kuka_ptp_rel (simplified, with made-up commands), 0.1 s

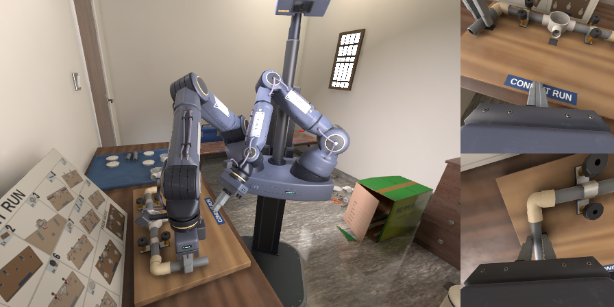R joints 6 55 10 70 -32 61 -100, 588 -205 39, -2 1 -100, -89 -46 1, 19. L joints -94 75 -43 115 -33 -24 70, 350 -202 35, 50 -47 -73, -67 -74 1, 0. Torso joints 533. Base. Camera 938 -39 478, -91 -19 -36, -22 98 4

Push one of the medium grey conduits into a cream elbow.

R: PTP_REL {A1 -0.06, A2 -0.16, A3 0.07, A4 0.43, A5 -0.12, A6 -0.09, A7 -0.23}
R: GRIP(0.0)
L: GRIP(0.4)
